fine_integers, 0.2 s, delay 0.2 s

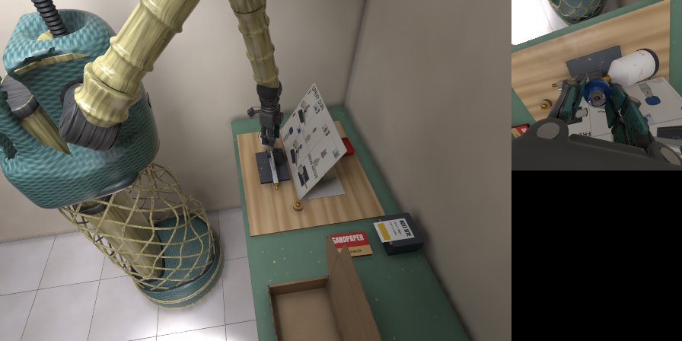R 605 -111 194, 0 0 -100, 69 72 0, 43. Base. Camera 319 -926 1014, 16 63 -76, 95 -32 -6
60483,-11140,19363,11650,29140,7,4296,0,0,0

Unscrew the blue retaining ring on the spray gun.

60122,-11087,19443,-1778,31383,-20,3347,-9,0,-4
